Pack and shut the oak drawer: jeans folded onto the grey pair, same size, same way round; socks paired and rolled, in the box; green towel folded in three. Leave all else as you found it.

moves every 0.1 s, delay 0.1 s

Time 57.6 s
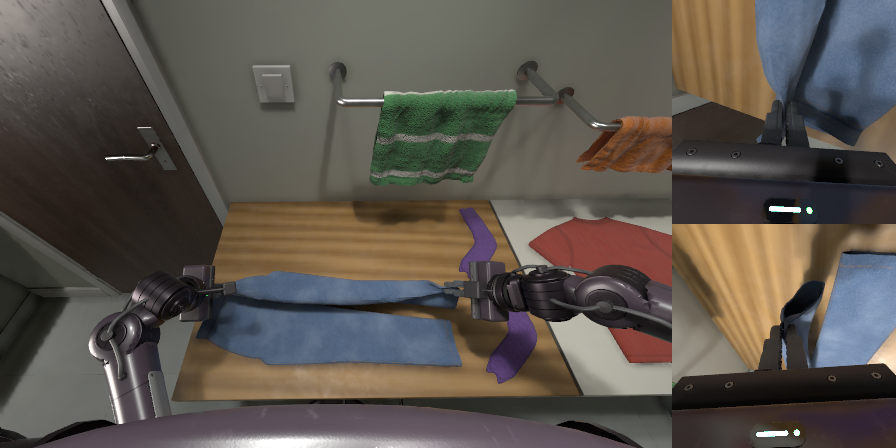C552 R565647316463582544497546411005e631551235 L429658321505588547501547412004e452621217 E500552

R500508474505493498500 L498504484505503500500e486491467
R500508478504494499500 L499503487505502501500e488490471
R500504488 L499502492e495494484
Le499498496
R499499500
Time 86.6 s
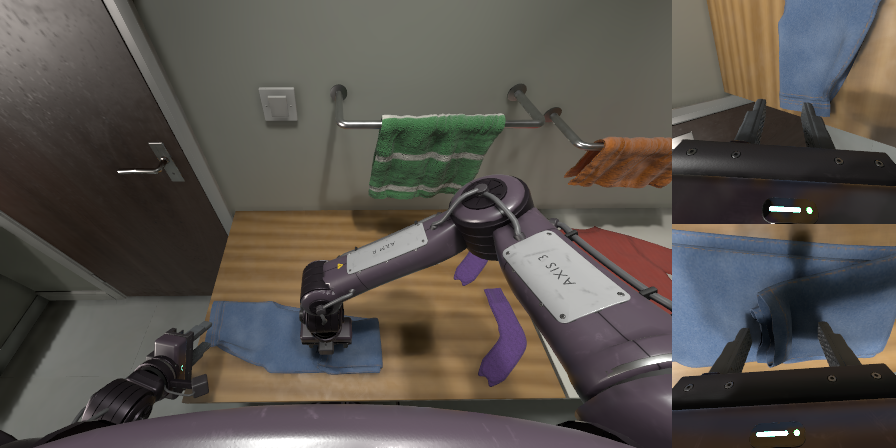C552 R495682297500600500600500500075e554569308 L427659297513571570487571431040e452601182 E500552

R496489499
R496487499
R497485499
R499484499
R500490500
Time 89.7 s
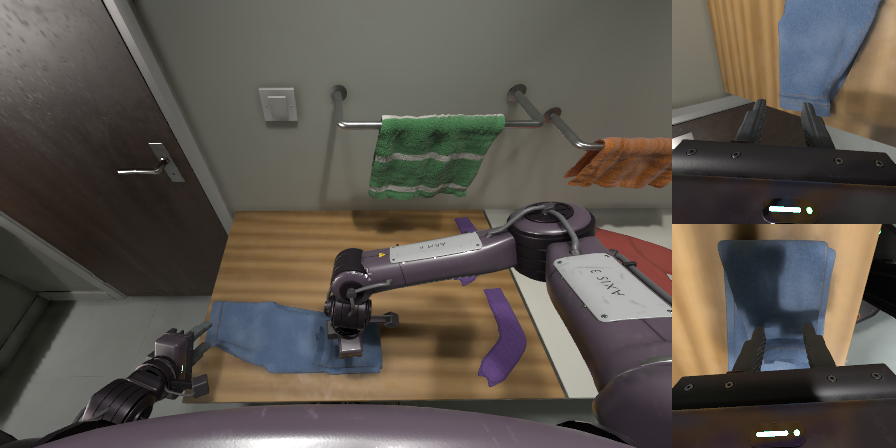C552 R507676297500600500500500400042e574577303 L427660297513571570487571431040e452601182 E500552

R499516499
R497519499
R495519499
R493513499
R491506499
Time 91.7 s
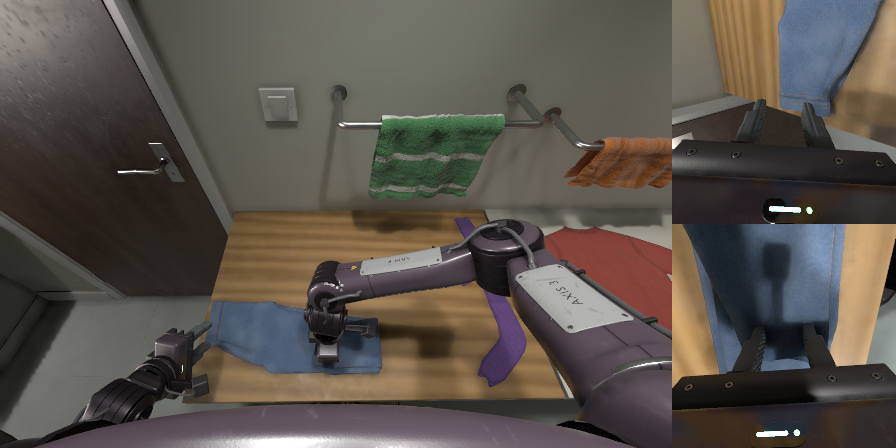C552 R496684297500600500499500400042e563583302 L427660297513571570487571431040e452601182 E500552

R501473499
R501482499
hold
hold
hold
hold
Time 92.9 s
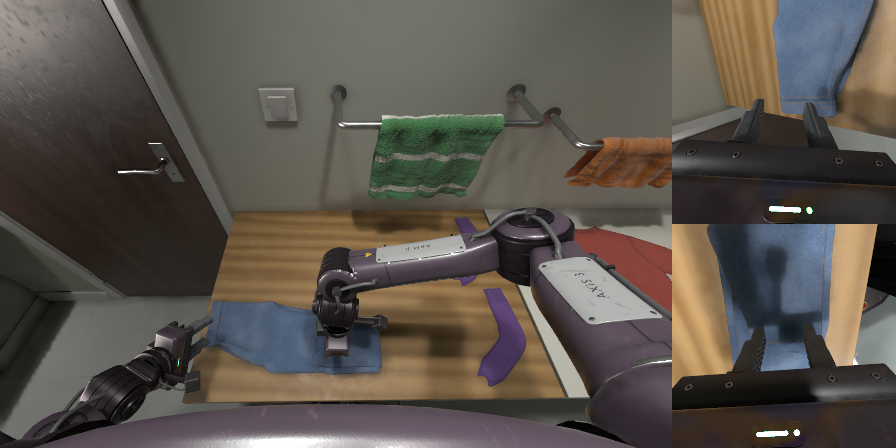C552 R503676298500600500499500400042e573578303 L424664302524572565474570433052e435608189 E500552

R522496502e520493497 L493511510499515501503
R522496502e520494496 L494511510499515501500
R522497502e520493496 L495511510499515501504
R522497502 L495511509499515501500
R522497503 L494511508499515502504
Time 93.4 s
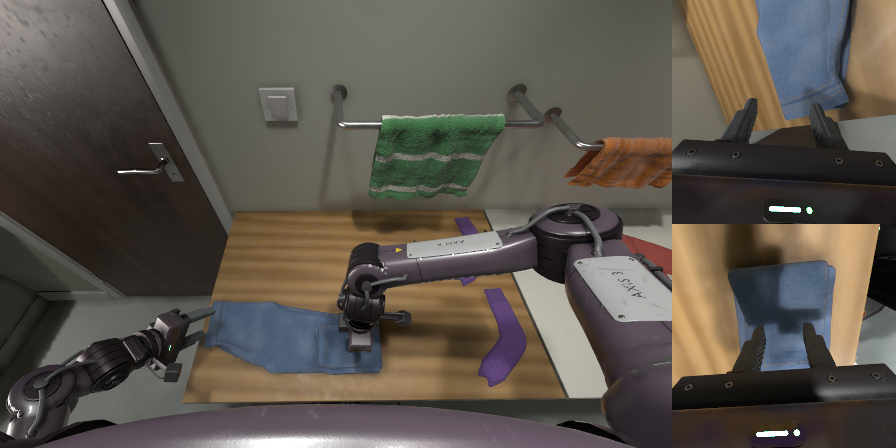C552 R515674299500600500499500400042e584574301 L420671309540573555455568442059e416611203 E500552

R522497502 L494511507499515502500
R522497502 L496510506499515501504
R522497502 L496510506499515501500e471494529
R522497502 L496510505499515501503e469490529
R522497502 L496510504499515501500e474490530
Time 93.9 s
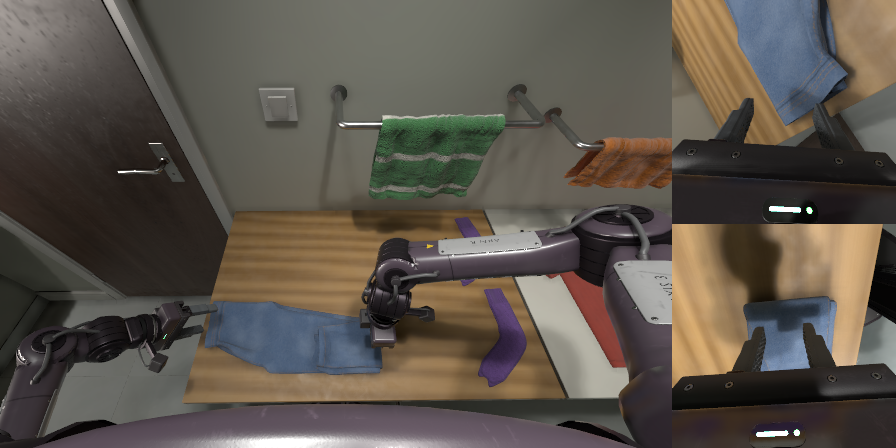C552 R527673301500600500499500400042e594571296 L417677313552575540438566457070e401608218 E500552

R522497502 L497510503499515501504e478490531
R522497502 L498510503500515502500e479488532
R522497502 L498511502499515502504e481487533
R522496502 L498511501499515501500e485488535
R522497502 L498510501499515501504e489490536
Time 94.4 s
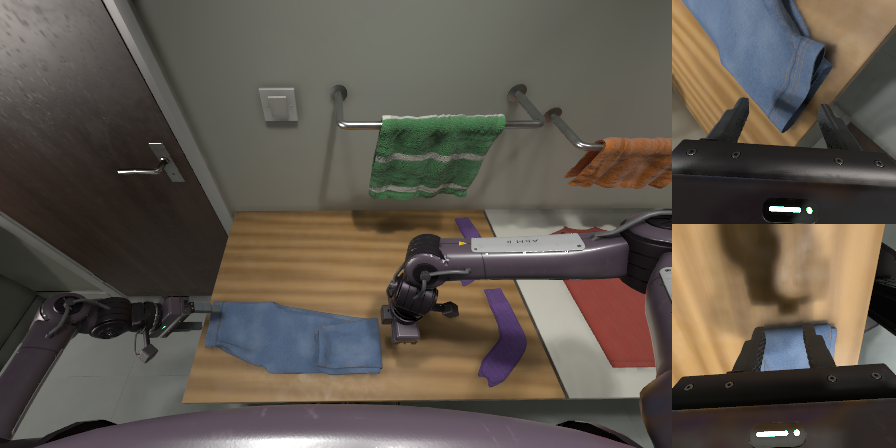C552 R538671302500600500499500400042e604567290 L415684314560577522427564475078e390602235 E500552

R522497502 L499509500499515501500e493491535
R522497502 L500511499499515501503e498492535
R522497503 L500510498499515502500e501493535
R522497502 L500510497499514502500e504494533
R522497502 L500510498500509501500e505497525
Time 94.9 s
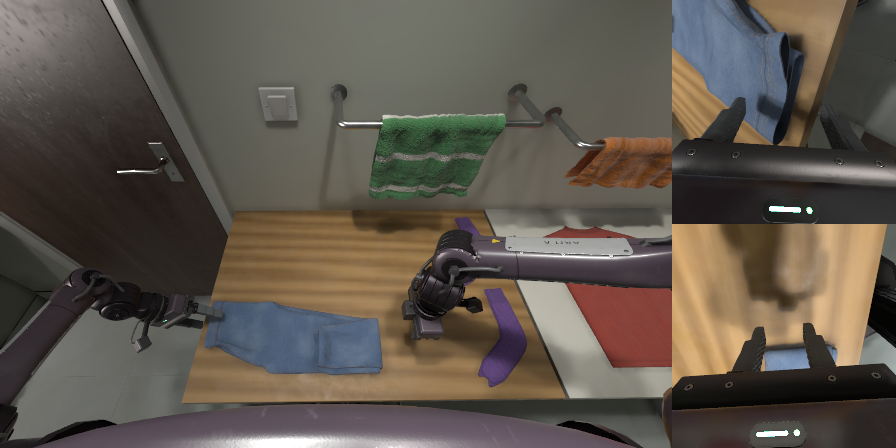C552 R550669304500600500499500400042e612563283 L414690314562579503421562496085e389597253 E500552

R522497502 L501510498e505500515
R522496502 L502510498e505501510
R521496501 L501509499e504501509
R521497502 L500507499
R522497502 L501505500
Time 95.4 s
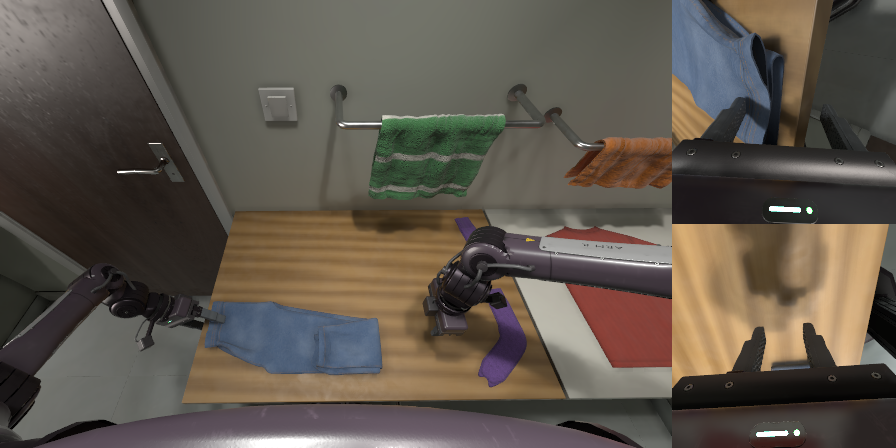C552 R561668306500600500499500400042e619560275 L414696314561579500421561500085e391597258 E500552

R522497503 L501503499
R520497502 L501502499
R512498501
R504499500
hold
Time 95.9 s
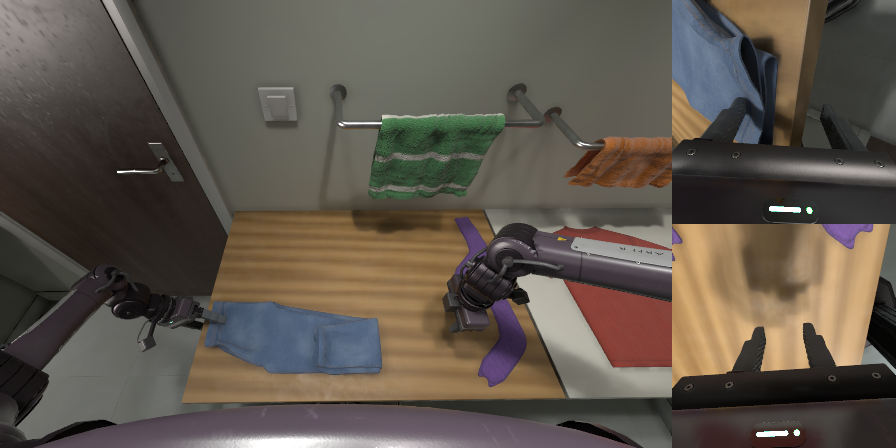C552 R570667307500600500499500400042e622558270 L414697314562579500421562500085e391598259 E500552

hold
hold
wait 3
L499501499
L497501499
L494501499
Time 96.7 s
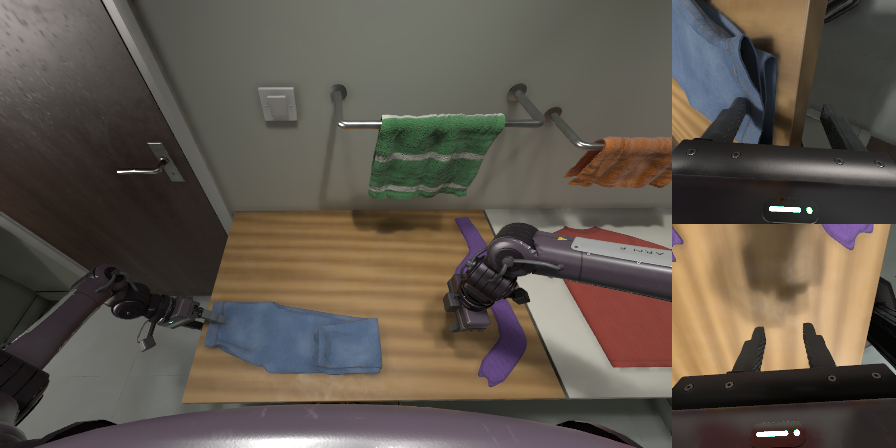C552 R570667307500600500499500400042e622558270 L414697314562578500422562500085e391598260 E500552

L492501499
L491501498
L491501498
L490501498
L490501499e501495510
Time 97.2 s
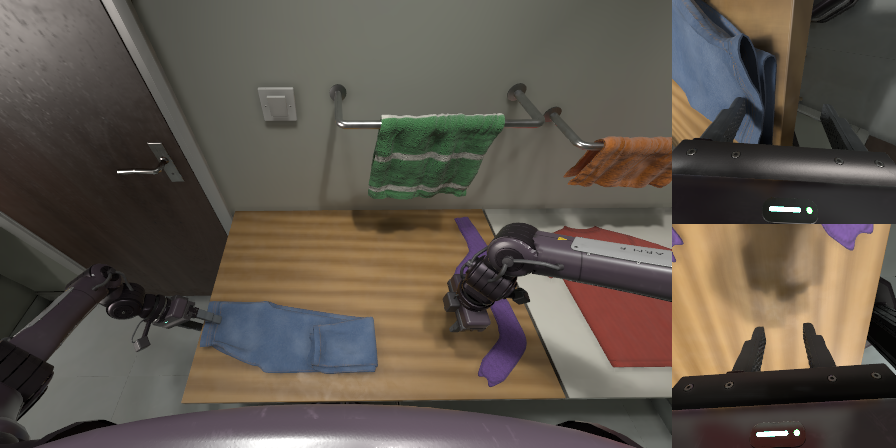C552 R570667307500600500499500400042e622558270 L410697314562578500422562500085e392597263 E500552

L490501499e501494511
L489501499e502495511
L490501498e502497509
L491501498e502497508
L492501498e502497508
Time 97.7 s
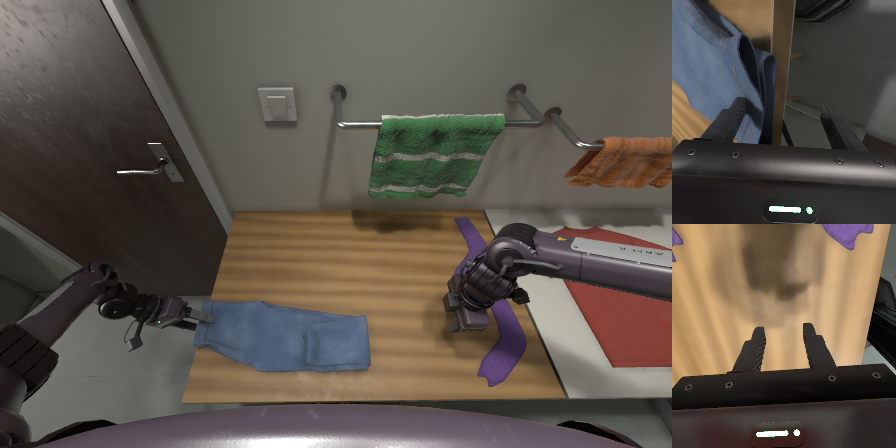C552 R570667307500600500499500400042e622558270 L405697314562578500422562500085e392594267 E500552

L494501499
L496501499
hold
hold
hold
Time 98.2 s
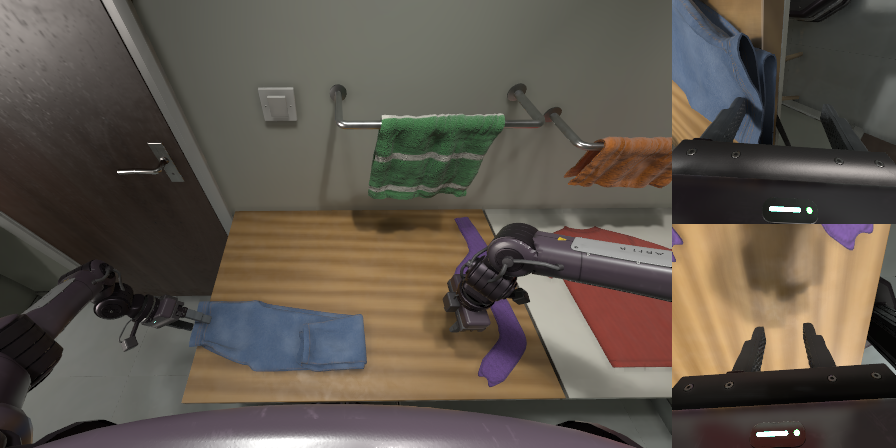C552 R570667307500600500499500400042e622558270 L403697315562578500422562500085e393594269 E500552

L501499498500500501496
L503498498
L504497498500500501496
L506496498
L506496498
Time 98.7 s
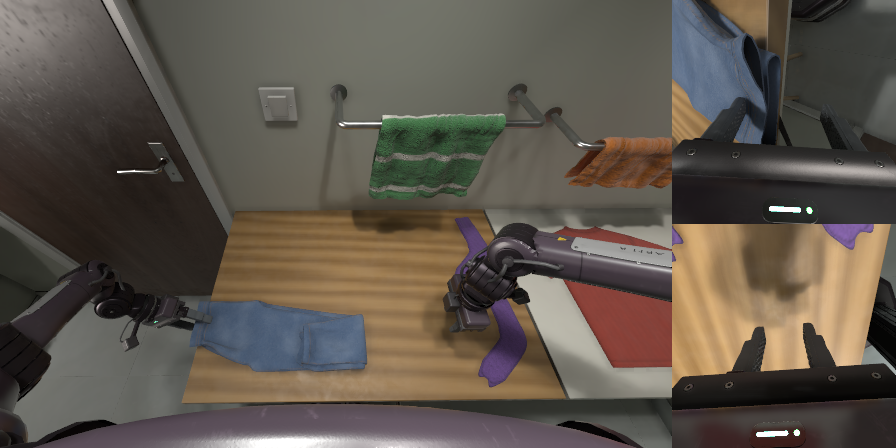C552 R570667307500600500499500400042e622558270 L405696314561579500421561500081e390593264 E500552

L505495499500500500496
L506495499
R500500499 L506495499500500500496
L505495499
L505495499500500500496
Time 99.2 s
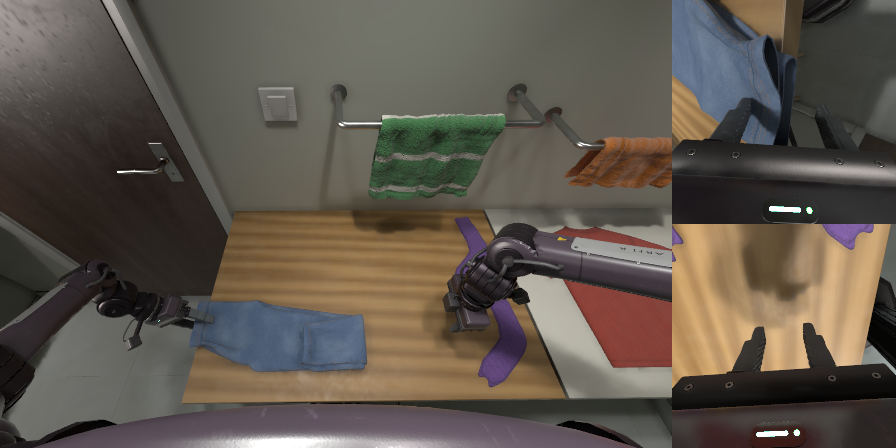C552 R570667307500600500499500400042e622558270 L408694314561579500421561500073e388593261 E500552

L506496498
L505496498500500500496
L503494499
L502493499500500500496e496495498
L501492499
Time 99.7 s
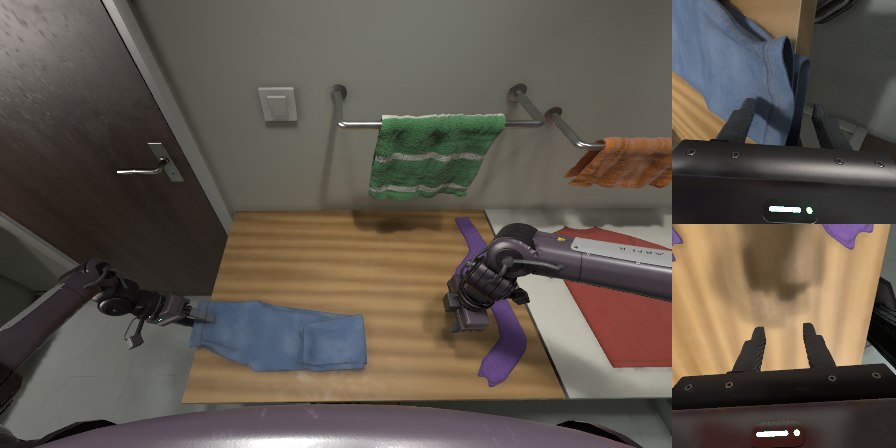C552 R570667307500600500499500400042e622558270 L409691314561579499421561500061e386592258 E500552

L501492499500500500496
L501494499
L502496499500500500496
hold
L501498499501500500496
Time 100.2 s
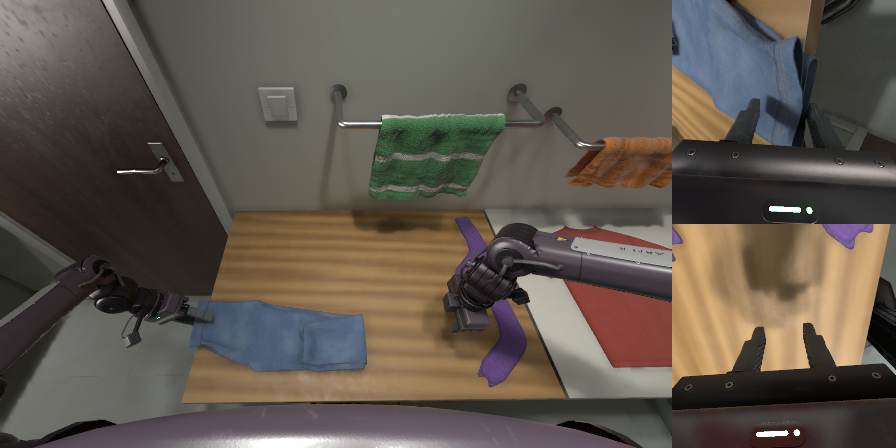C552 R570667307500600500499500400042e622558270 L410689314561579499421561500053e385590257 E500552

hold
L501499498500500500496
hold
L501499499500500500496
hold
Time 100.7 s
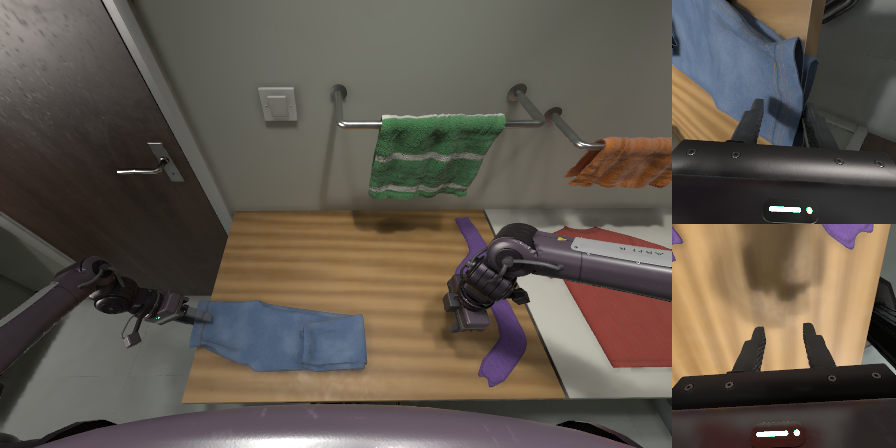C552 R570667307500600500499500400042e622558270 L410689314561579500421561500041e384590256 E500552

L501499499500500500496
hold
L502499498500500500496
hold
L501499499500500500496
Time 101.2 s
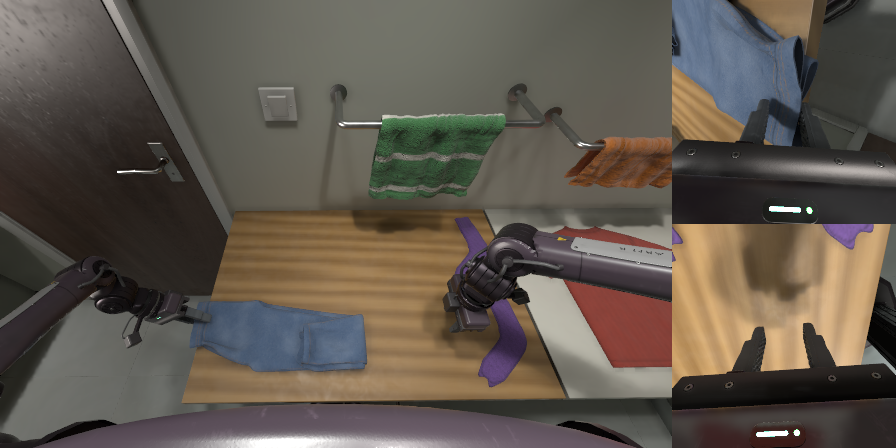C552 R570667307500600500499500400042e622558270 L410689314561579500421561500033e384590256 E500552

hold
L501499499500500500496
hold
L501499498500500500496
L502496498500500501500
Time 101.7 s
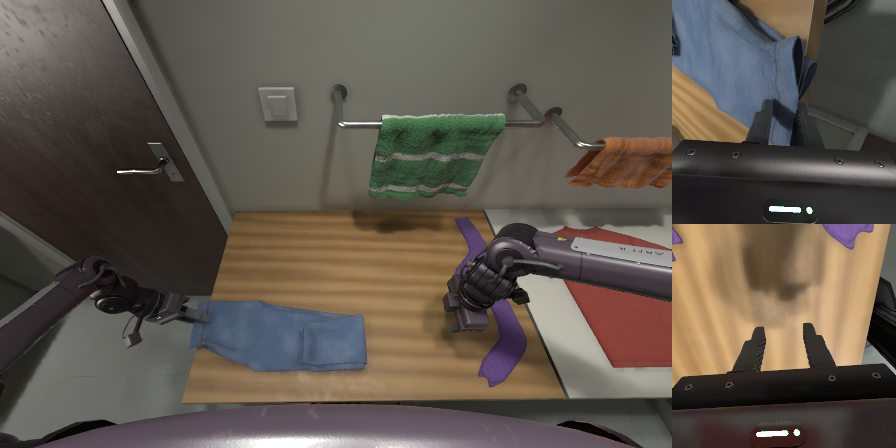C552 R570667307500600500499500400042e622558270 L410689314561579499421561500021e385590256 E500552

L504486499500500504496
L507476499501500508500
L509473499501500509496
L510473499500500509500
L510475499500500509496
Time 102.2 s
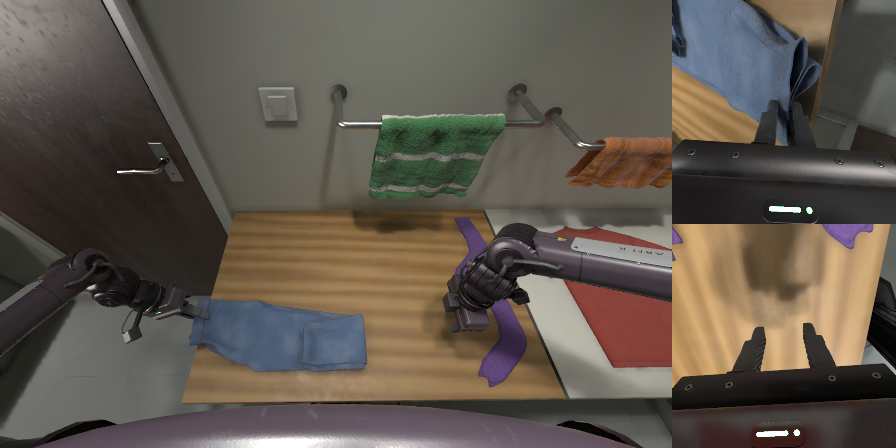C552 R570667307500600500499500400042e622558271 L414678314550586500414550500013e378583249 E500552

L511476499500500509500
L511478499500500509497
L511479499500500509500
L513481499500500509500
L513482500500500509500
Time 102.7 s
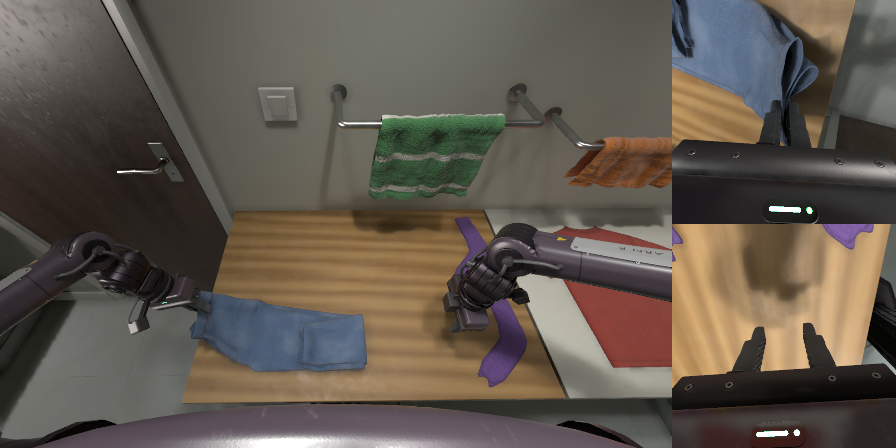C552 R570667307500600500499500400042e622558270 L420666314534594500406534500007e375578247 E500552

L515483499500500509500
L516483499500500509500e503501513
L516484499500500509500e504500517
L516485499500500509500e506502520
L518487499499500509500e508504523
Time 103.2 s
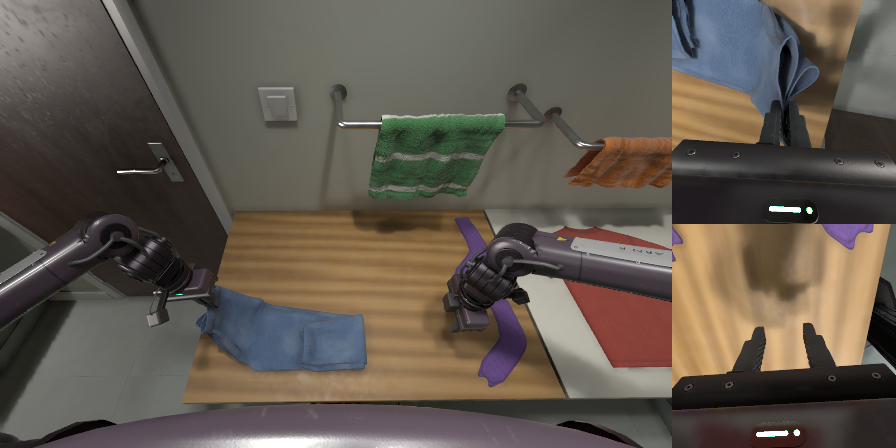C552 R570667307500600500499500400042e622558270 L429658314518598500402518500007e377578254 E500552

L519488500499500509500e508500527
L520488500500501509500e508490533
L518490499500501508500e507483533
L509494499500500505500e505487522
hold
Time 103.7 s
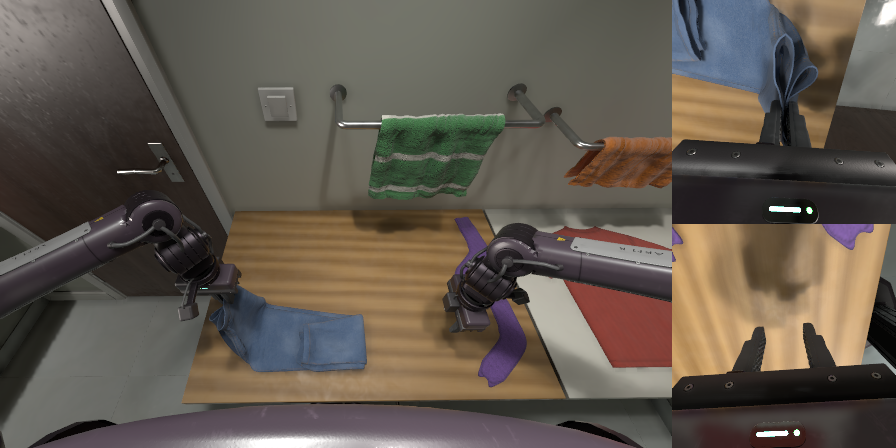C552 R570667307500600500499500400042e621558270 L437653314503600500400503500007e380573268 E500552

hold
hold
L500499499
hold
hold
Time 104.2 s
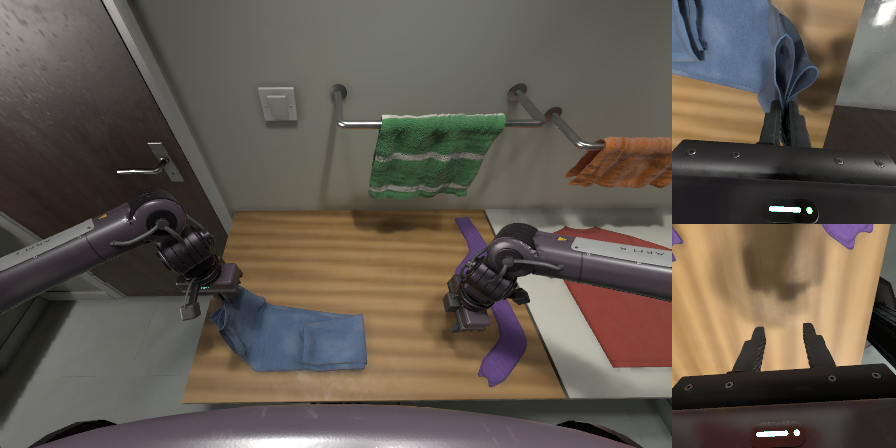C552 R570667307500600500499500400042e622558270 L437653314503600500400503500007e380572268 E500552

hold
B500497500
B500487500
B500473500
B500461500
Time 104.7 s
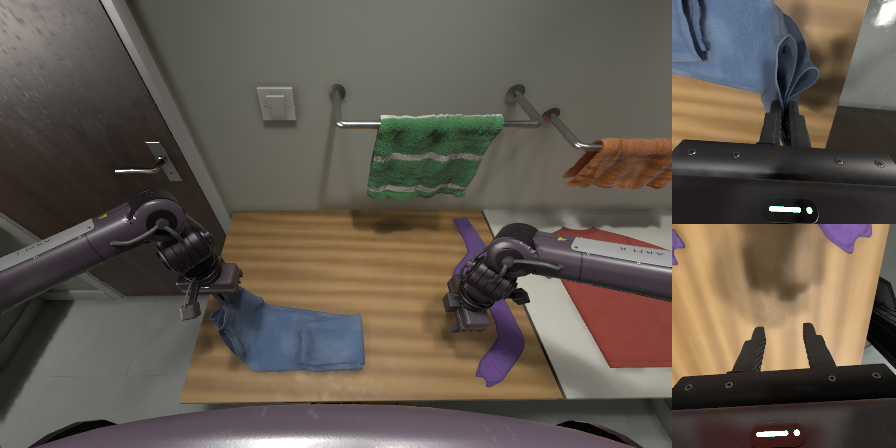C552 R572666307501600500499500400042e625558270 L439653314504600500400504500007e383573268 E500552

B500452499
B500447499
B500446499
B500450500
B500457500
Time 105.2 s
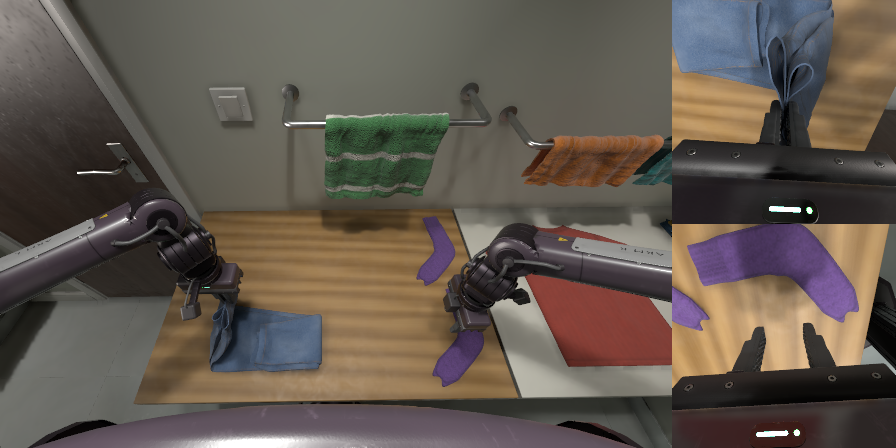C552 R570667307500600500499500400042e620558270 L437652314503600500400503500007e379573268 E500552

B500468500
B500481499
hold
hold
hold
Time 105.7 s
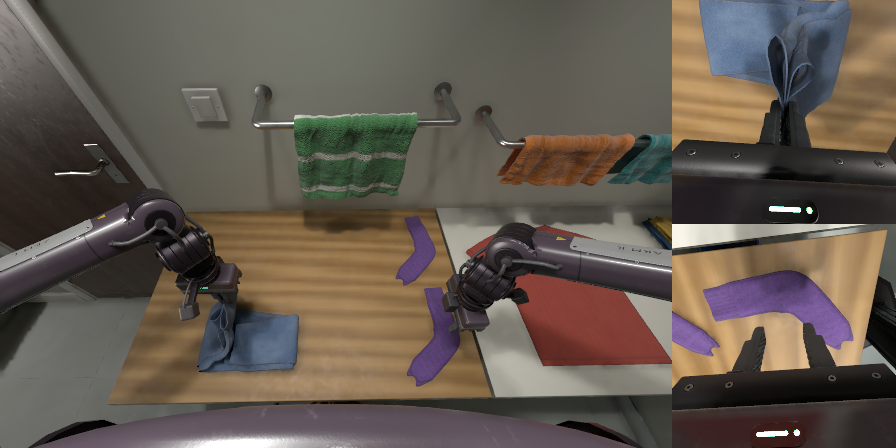C552 R569667307500600500499500400042e620558271 L436653314503600500400503500007e379572268 E500552

hold
hold
hold
hold
hold
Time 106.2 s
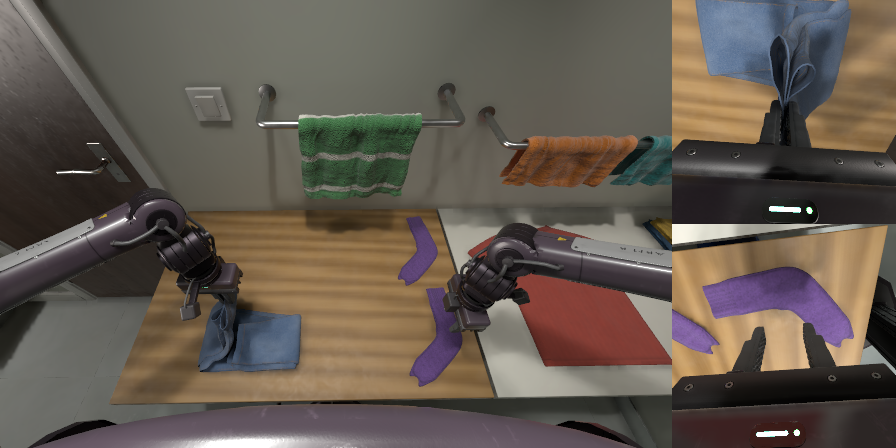C552 R570667307500600500499500400042e621558270 L437653314503600500400503500007e379573268 E500552

hold
hold
hold
hold
L509503499500500504500e508497517
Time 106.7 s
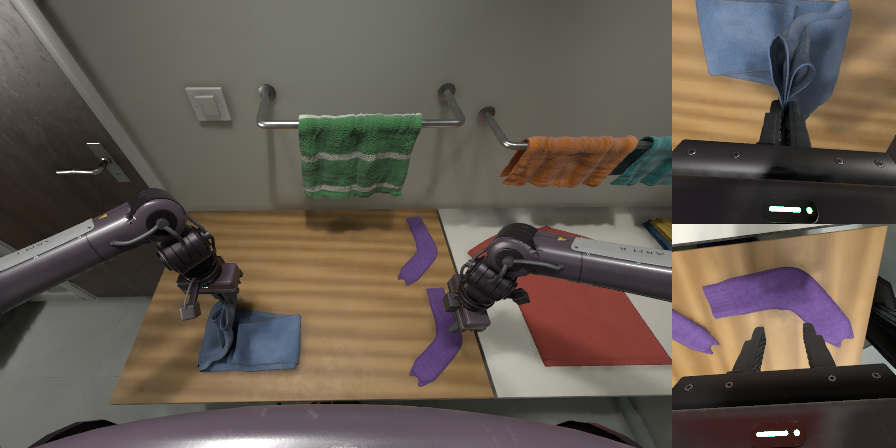C552 R570667307500600500499500400042e622558270 L437653314503600500400503500007e380573268 E500552

L517506500500500508500e517494533
L520508501500500509500e523492539
L519509500500500509500e526491538
L518509500500500509500e529491537
L516509499500500510500e533491536
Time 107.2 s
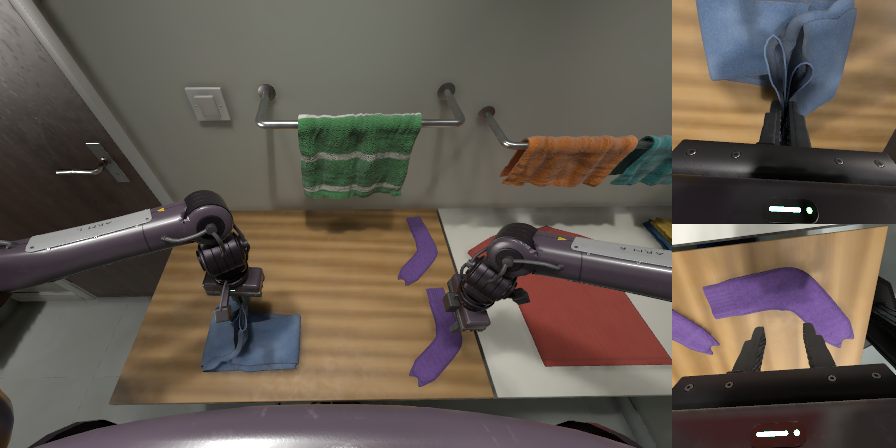C552 R570667307500600500499500400042e622558270 L447658314488599500401488500007e392568286 E500552

L515510499500500510500e536494533
L515510500501500509500e537495529
L515511500500500508500e537496525
L514513500500500508500e539498522
L513514500500500508500e539502518
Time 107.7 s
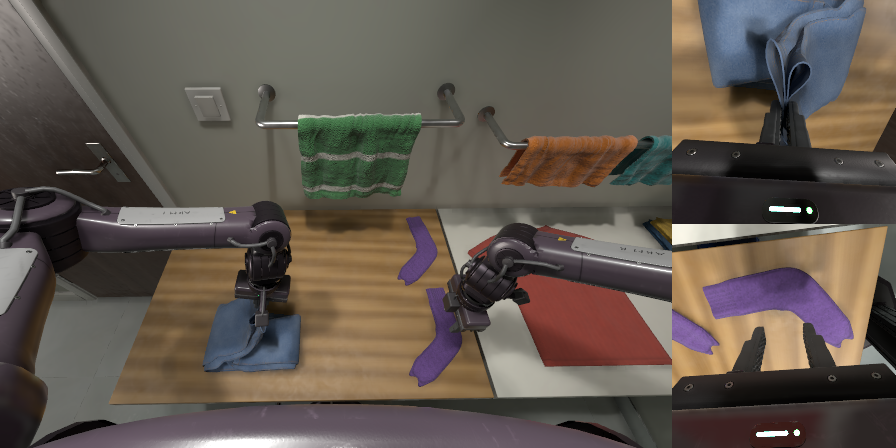C552 R570667307500600500499500400042e621558270 L456665315469595500405469500007e412566301 E500552

L513515500500500508500e540504515
L512516499500500508500e540505512
L511515499500501508500e540506509
L510514499500501508500e540506506
L509513499501500507500e537507503
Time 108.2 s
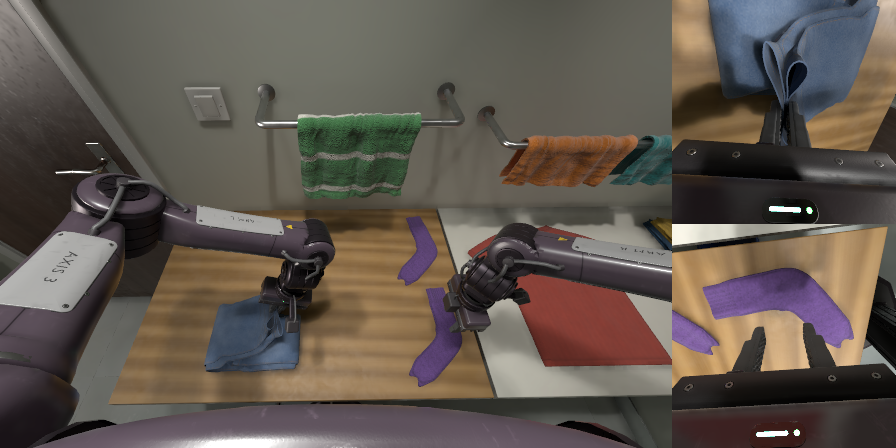C552 R570666307500600500499500400042e621558270 L461673315456590500410456501007e433568307 E500552

L508512499501500505500e530506501
L506512499500500503500e524505500
L505511499500500502500e520505499
L505510500500500502500e518505498
L504509499500500502500
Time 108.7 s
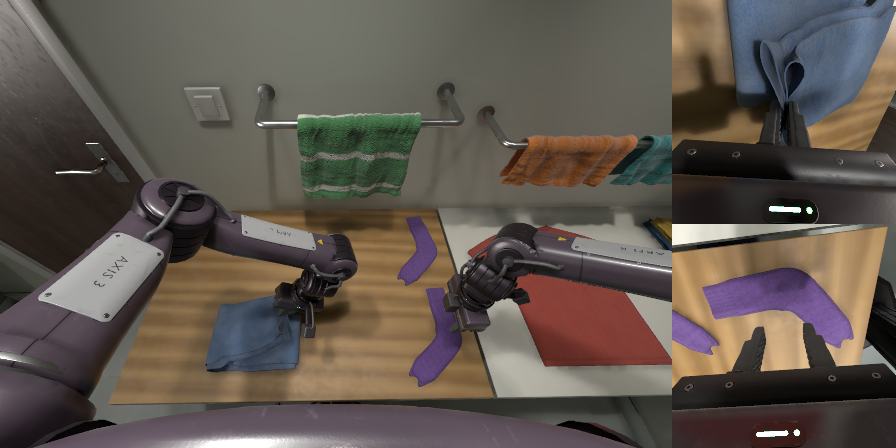C552 R570666307500600500499500400042e621558270 L465680315450587500413450500007e446571307 E500552

L503508499500500502500
L501504499
L500501499
hold
hold
hold
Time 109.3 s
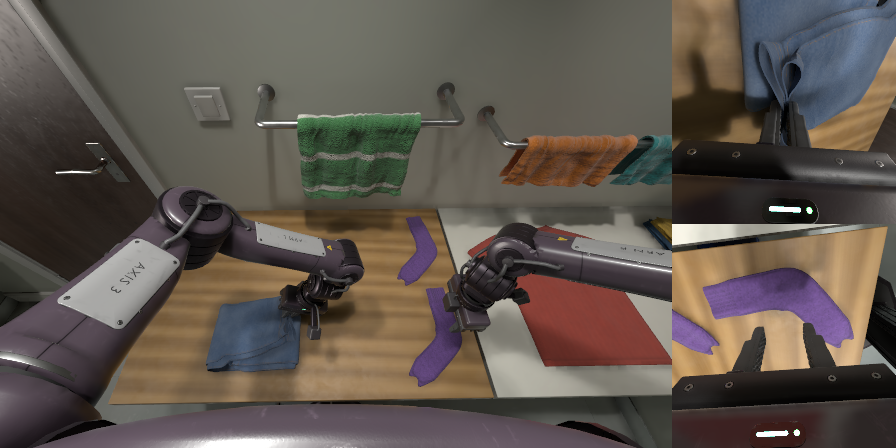C552 R570666307500600500499500400042e621558270 L466682316449586500414449500007e449573306 E500552

hold
L498499499
L497500500
hold
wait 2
L499499497500501499500
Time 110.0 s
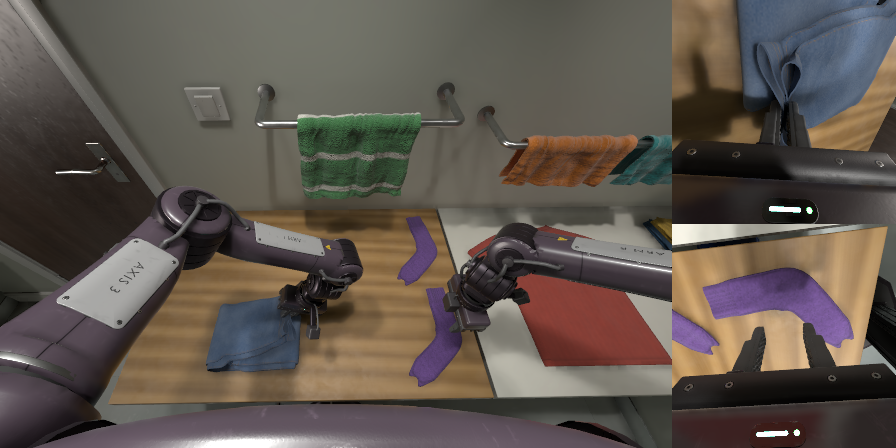C552 R570666307500600500499500400042e621558270 L466682316449586500414449500007e449573306 E500552

L499498494499502498500
L499498494499503497500
L500499494499503497500
L500499494498503497500
L500499494498503497500
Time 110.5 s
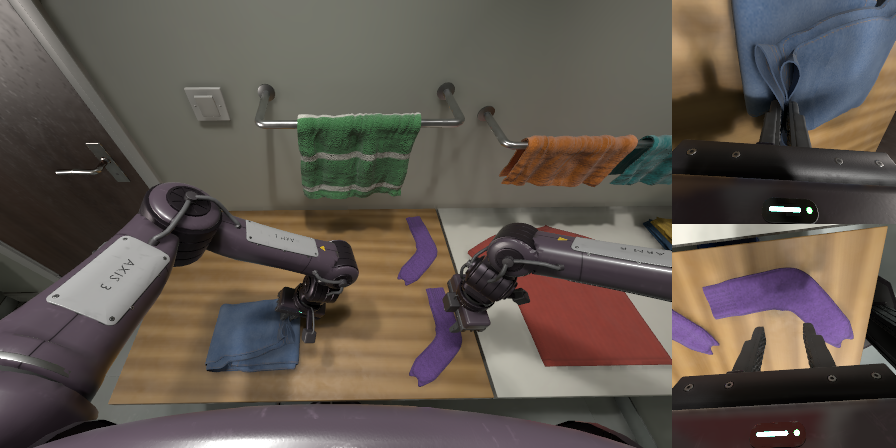C552 R570666307500600500499500400042e621558270 L466682313453588500412453506007e445572307 E500552

hold
L499499498500500499500
hold
hold
hold
L503500499500500498505
